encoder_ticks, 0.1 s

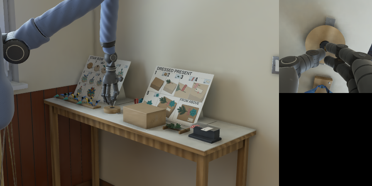R joints 18 128 -58 126 -43 11 -27, 294 -741 62, -1 1 -100, -67 75 1, 0, tips 0 -11 177, 15 9 178, -15 8 177. Torso joints 610. Base. Camera -2056 -442 645, 96 -19 -22, -19 -98 1
2249,3502,1387,3476,1563,2178,1746,0,0,-11,177,15,9,178,-15,8,177,610,0,0,2048

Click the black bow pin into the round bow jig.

2254,3517,1397,3479,1556,2196,1747,8,0,-17,177,15,17,178,-15,15,178,610,0,0,2048
